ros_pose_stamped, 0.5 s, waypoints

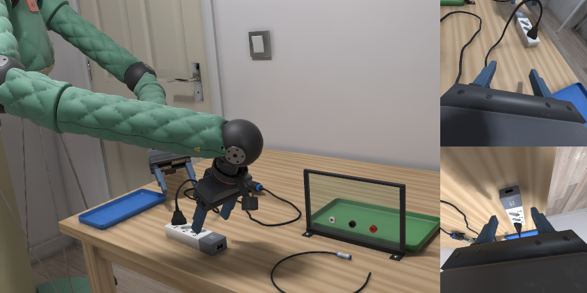R 585 -830 72, -29 41 -87, -82 -57 0, 70. L 536 -566 63, 16 -82 -55, -98 -19 0, 70. Camera 502 -1774 494, 12 96 -27, 98 -15 -10
right_pose: {position: {x: 0.5851, y: -0.8304, z: 0.0722}, orientation: {x: -0.856, y: 0.447, z: 0.230, w: 0.119}}
right_gripper: {position: 0.0700}
left_pose: {position: {x: 0.5358, y: -0.5658, z: 0.0628}, orientation: {x: 0.677, y: -0.561, z: 0.368, w: 0.303}}
left_gripper: {position: 0.0700}

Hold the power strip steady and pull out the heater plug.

right_pose: {position: {x: 0.5835, y: -0.8295, z: 0.0617}, orientation: {x: -0.856, y: 0.447, z: 0.230, w: 0.119}}
right_gripper: {position: 0.0610}
left_pose: {position: {x: 0.5363, y: -0.5656, z: 0.0633}, orientation: {x: 0.677, y: -0.561, z: 0.368, w: 0.303}}
